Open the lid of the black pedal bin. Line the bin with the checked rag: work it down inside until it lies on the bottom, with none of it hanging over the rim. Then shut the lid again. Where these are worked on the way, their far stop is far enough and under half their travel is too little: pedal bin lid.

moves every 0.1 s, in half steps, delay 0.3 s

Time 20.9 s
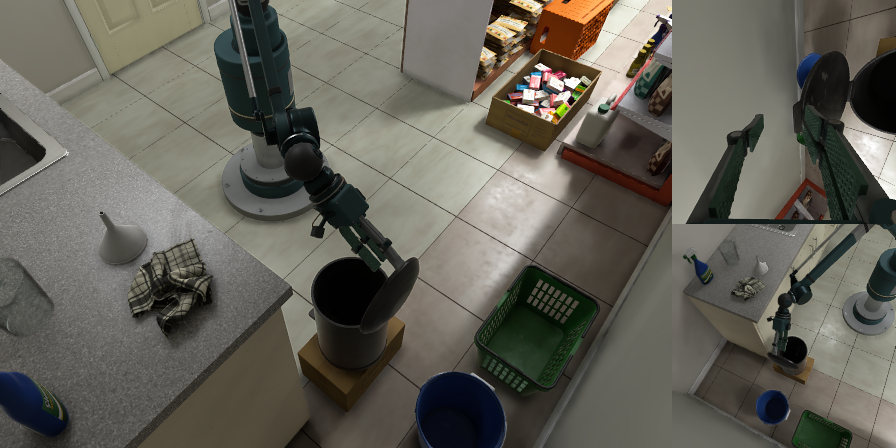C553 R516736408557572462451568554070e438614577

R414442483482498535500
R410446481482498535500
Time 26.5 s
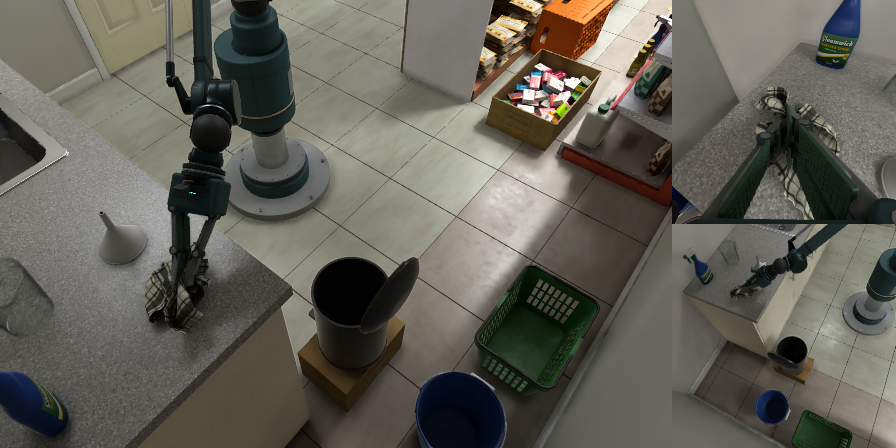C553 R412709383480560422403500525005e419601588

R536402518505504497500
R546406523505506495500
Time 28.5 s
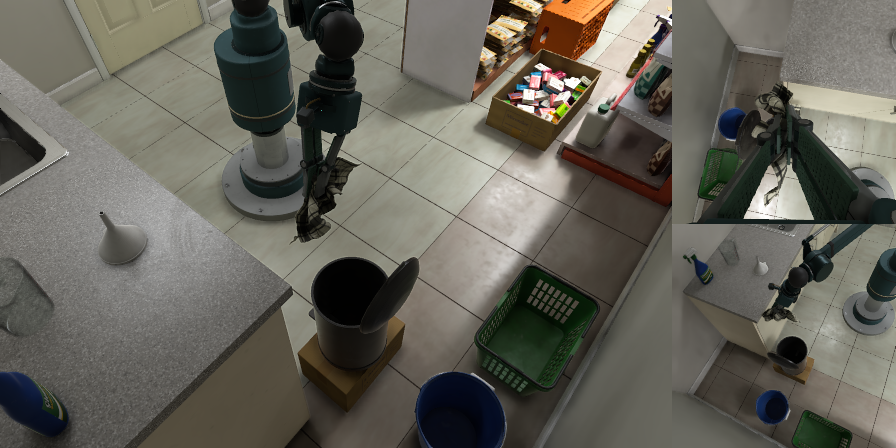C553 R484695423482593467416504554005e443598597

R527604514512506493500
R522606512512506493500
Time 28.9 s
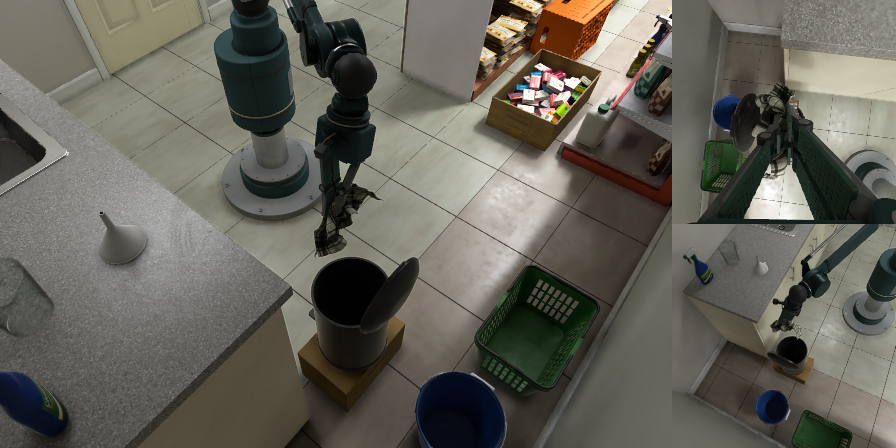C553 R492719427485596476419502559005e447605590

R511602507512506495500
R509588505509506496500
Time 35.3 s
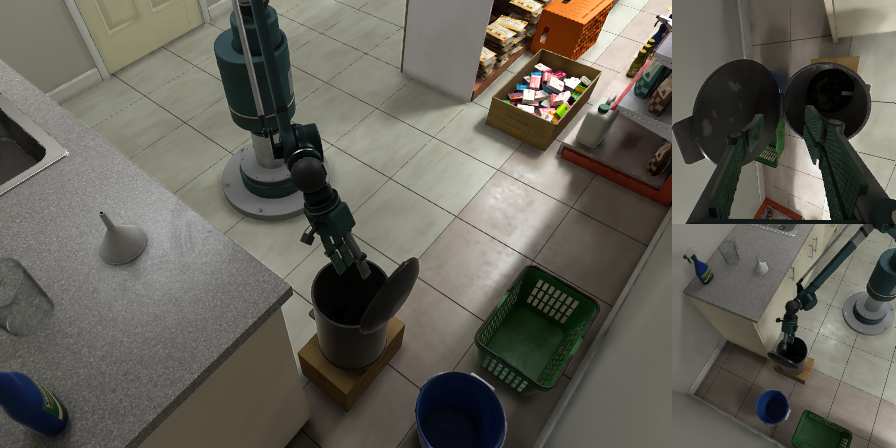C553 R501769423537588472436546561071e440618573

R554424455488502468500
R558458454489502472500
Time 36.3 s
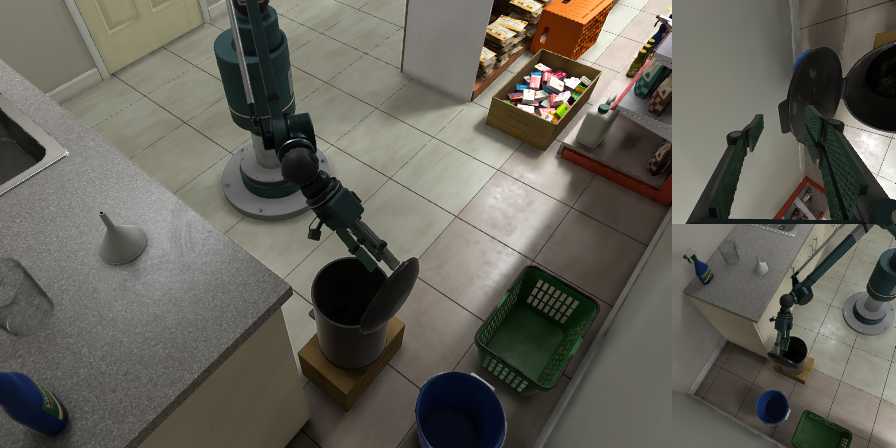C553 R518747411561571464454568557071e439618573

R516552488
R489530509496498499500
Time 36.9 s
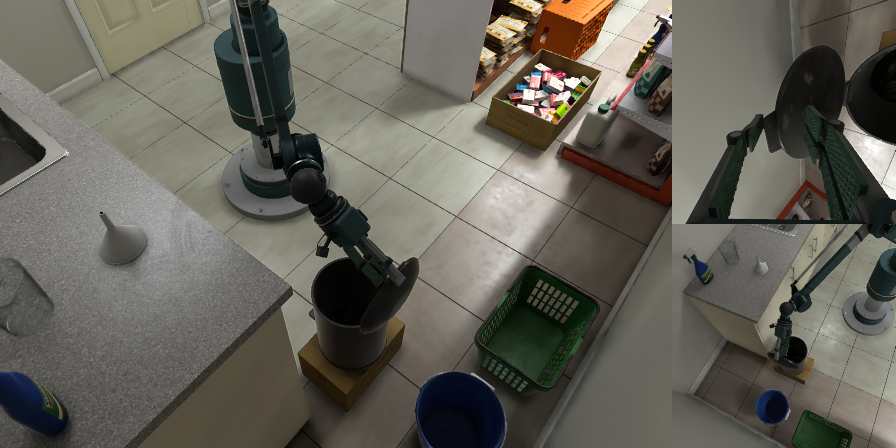C553 R518759410562569462454570554071e440623568

R449506548496494501500
R449510548498494501500
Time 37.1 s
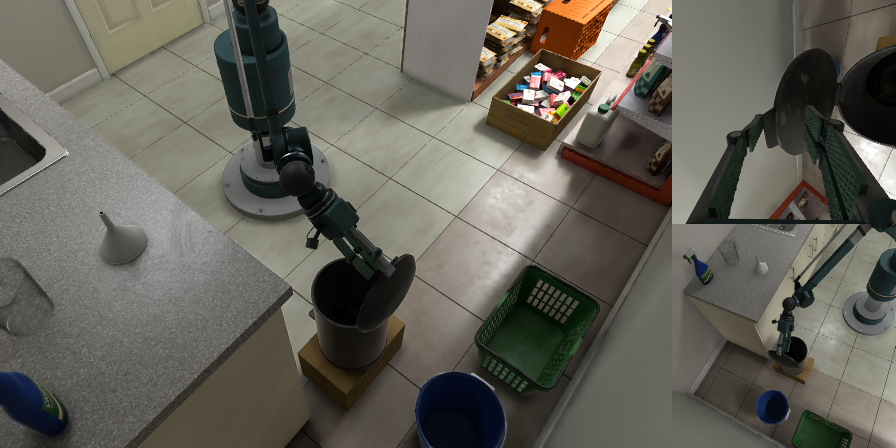C553 R514759414562568461454572552070e439621570

R448516546498496499500
R445524549498496499500
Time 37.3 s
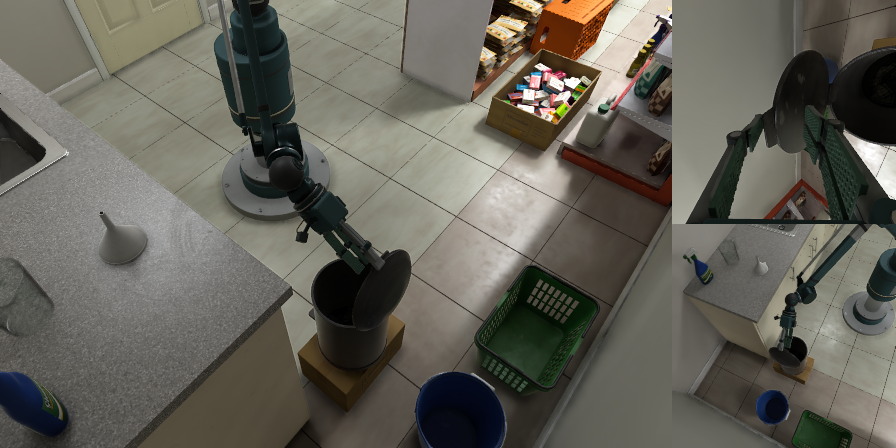C553 R507759420563566460453574549071e434616573

R440530554498496501500
R437540557496494501500
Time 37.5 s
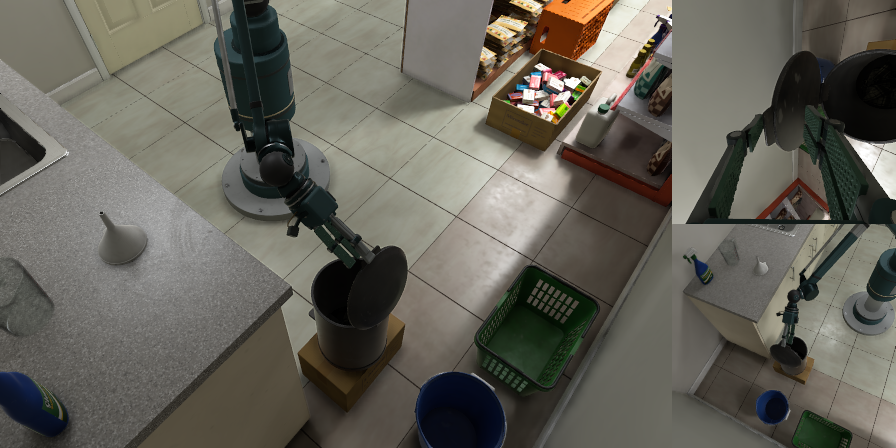C553 R502760424564566460453575547071e433615574

R437552557496494501500
R445566551496494499500
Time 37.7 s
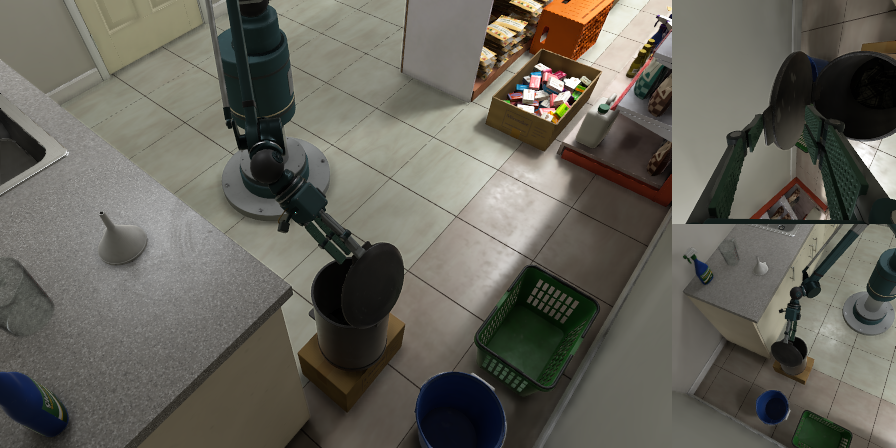C553 R494764431565564459453576545070e429613576

R452578545498494501500
R459586536498494501500
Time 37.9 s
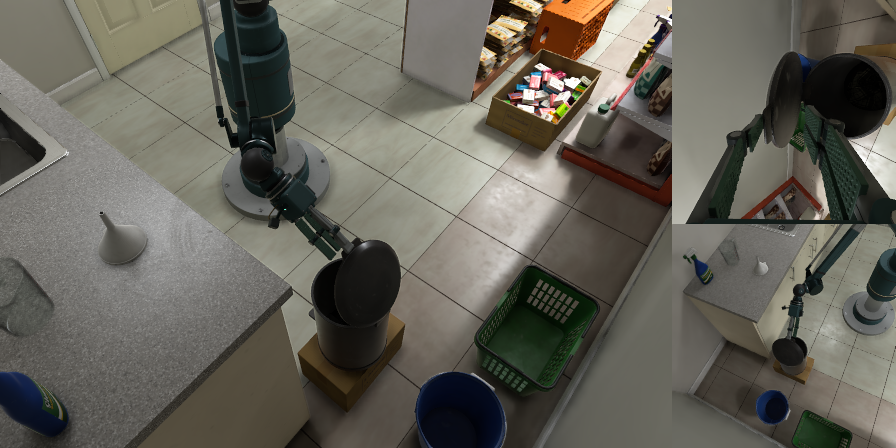C553 R489768436566563458453577542070e427612576

R464590532498494501500
R470594527498494501500
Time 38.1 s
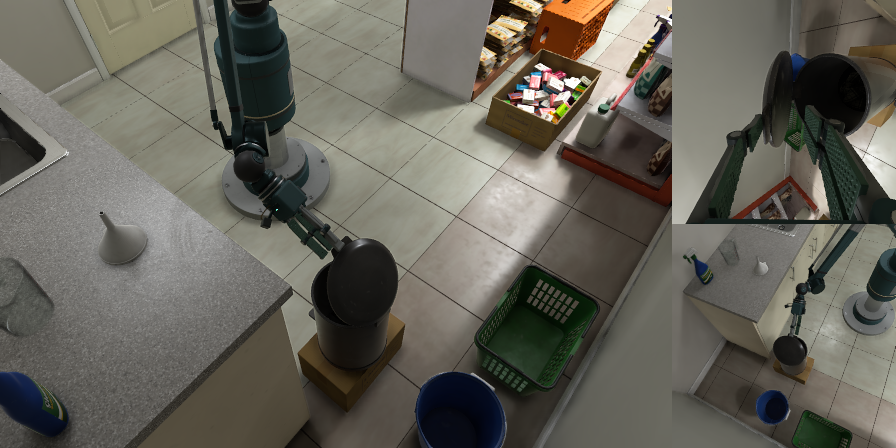C553 R483776442567561458453579539070e424614574

R477594523497494503500
R484580514499496504500
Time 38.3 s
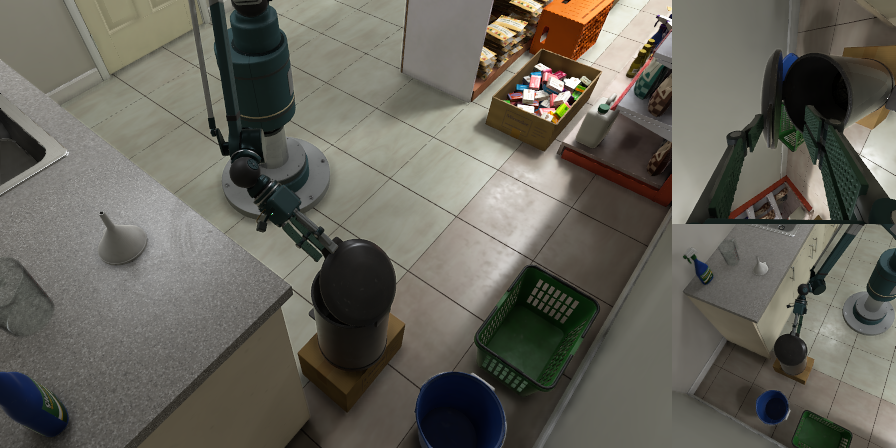C553 R479785446568559457453580537071e422619570

R490562508499496502500
R495550505499496502500
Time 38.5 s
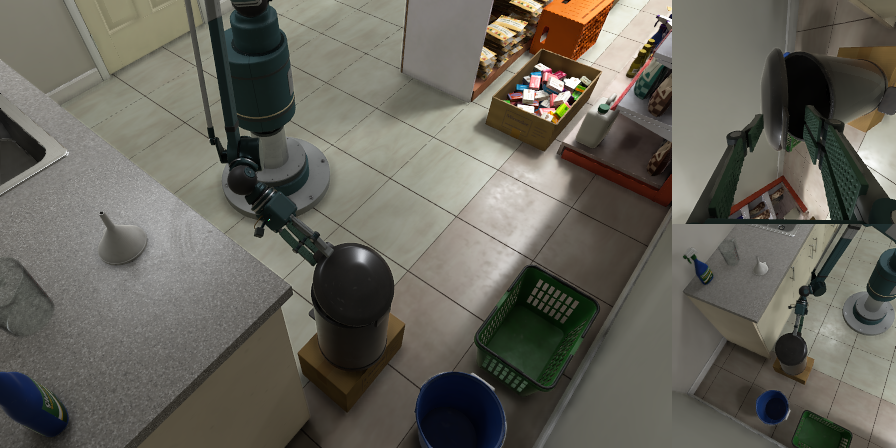C553 R475798449569557457453582533070e419629561

R497548503499496504500
R499544502
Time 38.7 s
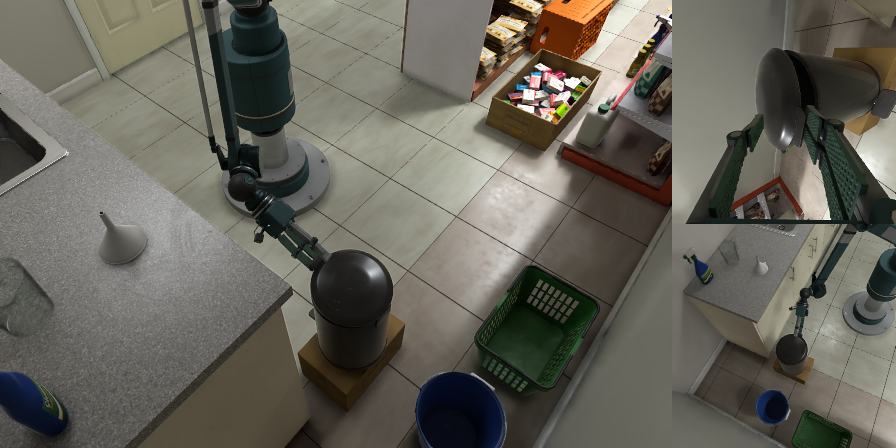C553 R474805450570557456453582532070e418635557

R500538500501498502500
R500520500
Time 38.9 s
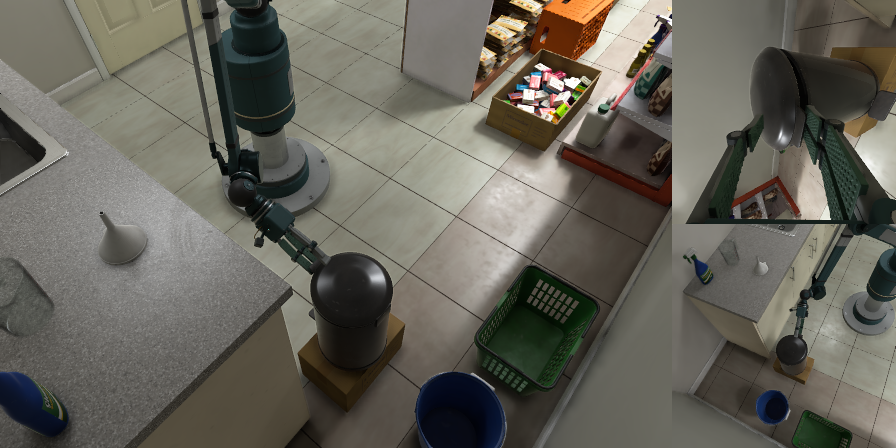C553 R473809451570556457453583530071e418637555

R500506500
hold
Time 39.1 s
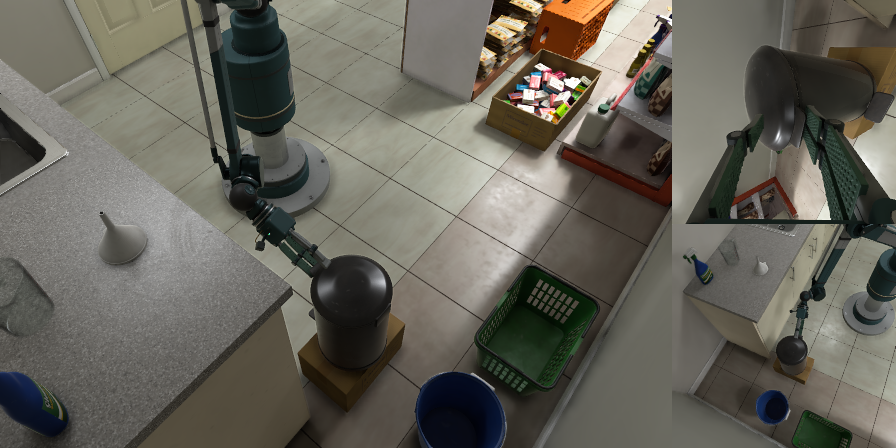C553 R473815451570557457452582530070e418642552

hold
R484496512
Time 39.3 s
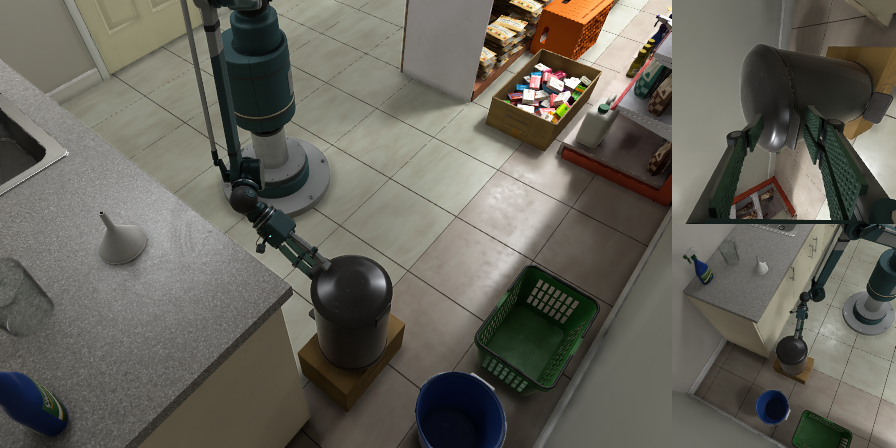C553 R473816451570557457451582530070e418643552

R465490522500500500540
R453472529498500499540
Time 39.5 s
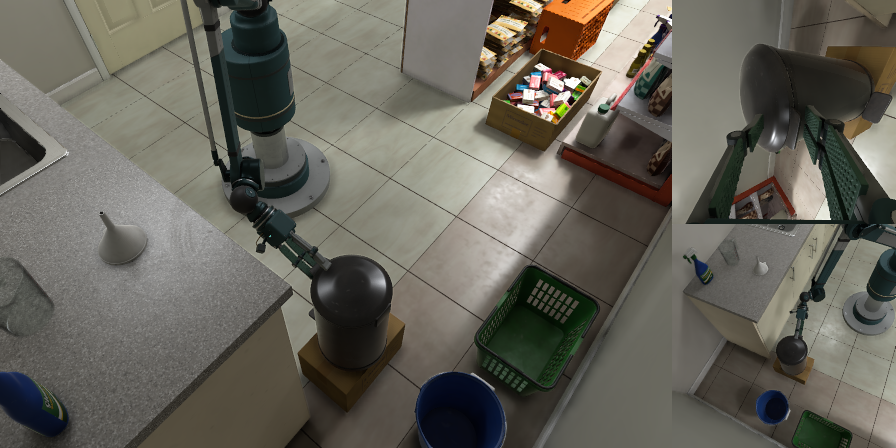C553 R473816451570557458451582530070e418643552

R450456530500500500540
R455436527502500501540
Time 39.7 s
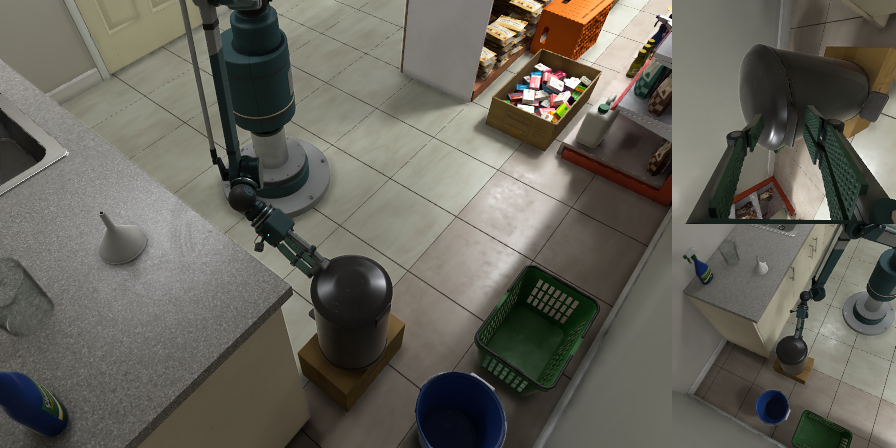C553 R470815453570557457451582530070e416641553

R465426522500498500540
R475432516500498500521
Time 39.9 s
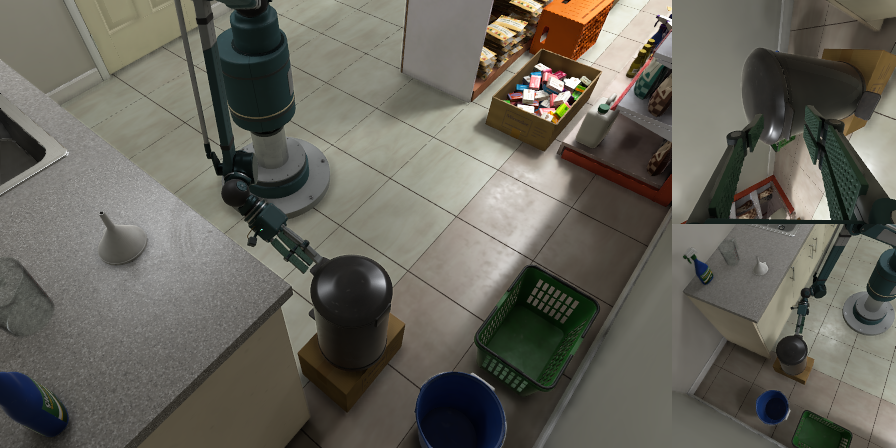C553 R464810456570557457451582530079e412636556

R482448512500500500500
R490472506
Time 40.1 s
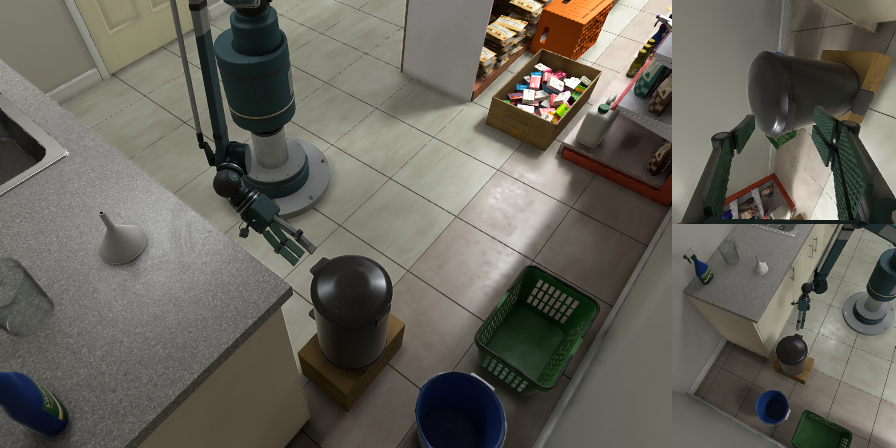C553 R461804458570557457451582530110e411633558

hold
hold
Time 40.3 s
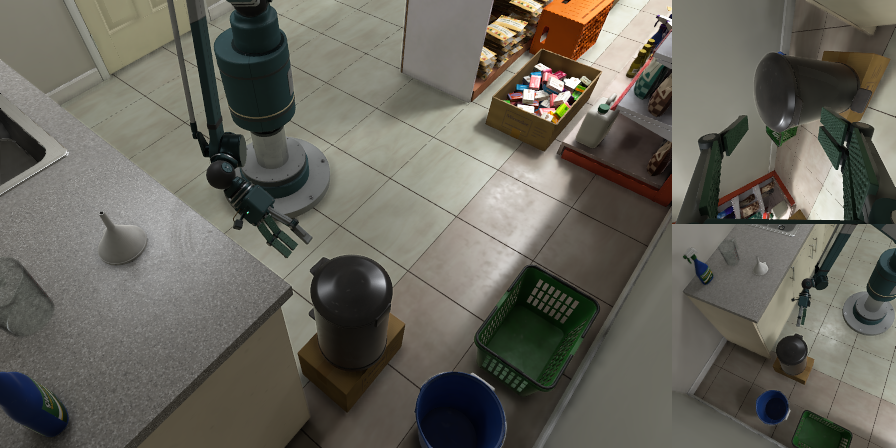C553 R458797460570558458450581530120e409626563

R500500500
hold
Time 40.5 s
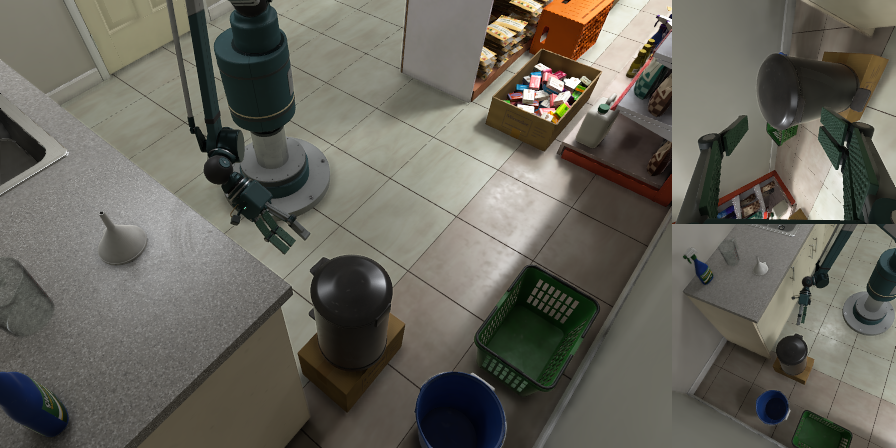C553 R457794461570558458450582530120e408623566

hold
hold
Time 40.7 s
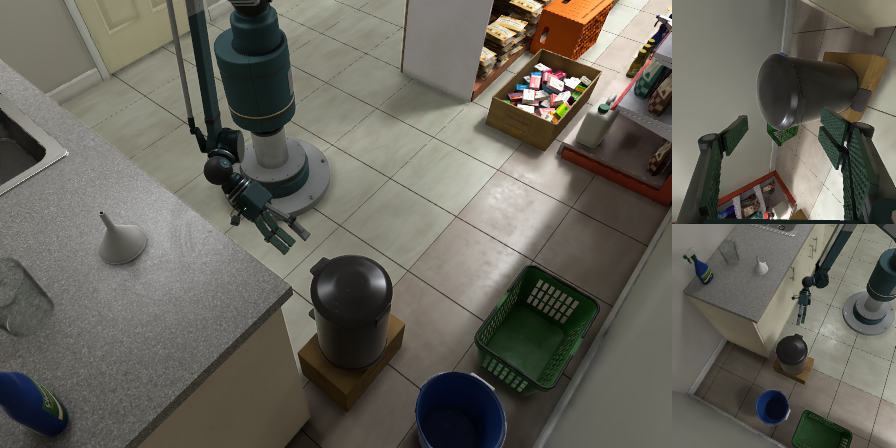C553 R458794461570558458451582530120e408623566

hold
hold
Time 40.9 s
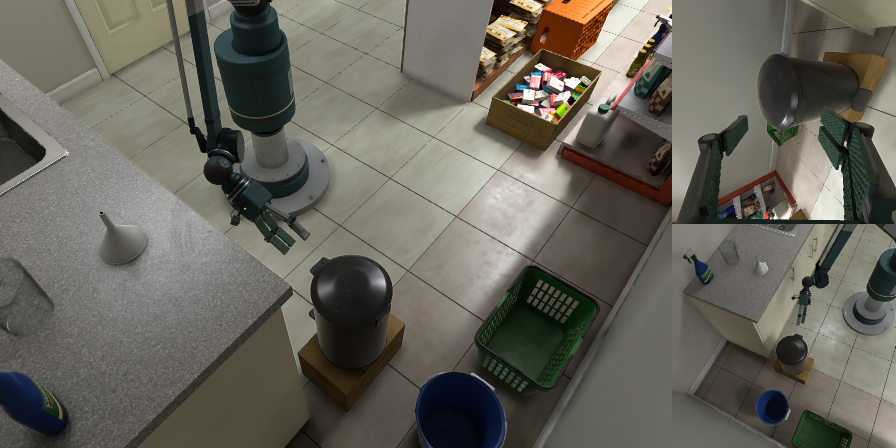C553 R457794461570557457451582530120e408623566

hold
hold
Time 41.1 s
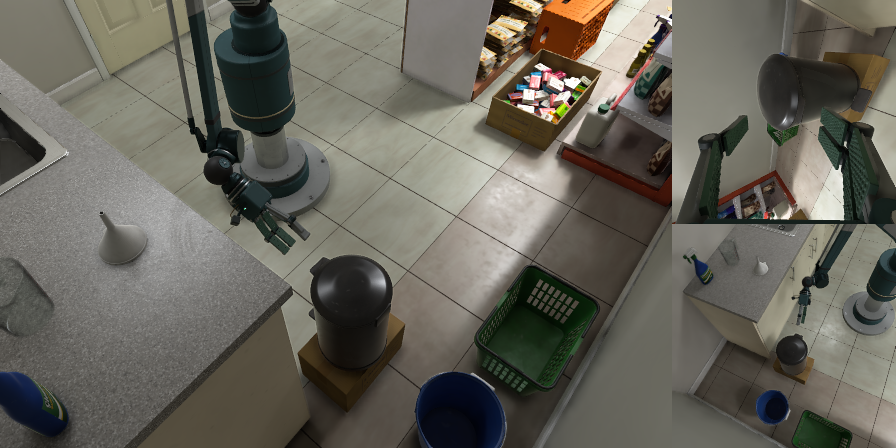C553 R457794461570557457451582530120e408623566

hold
hold
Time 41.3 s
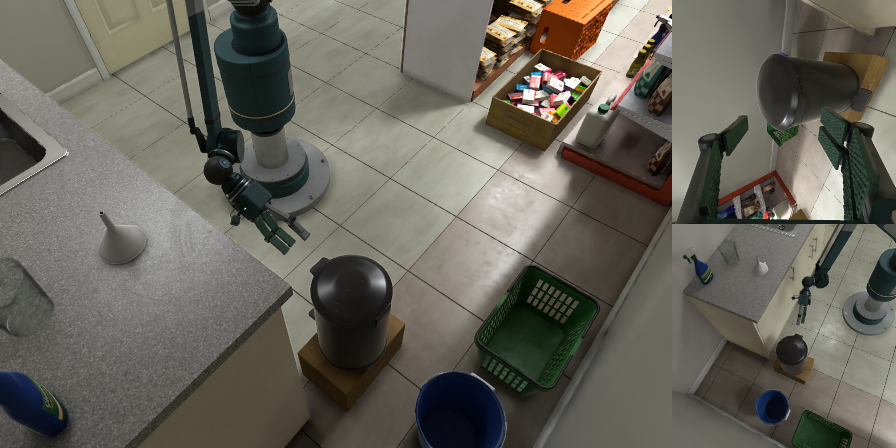C553 R457794461570557457451582530120e408623566

done
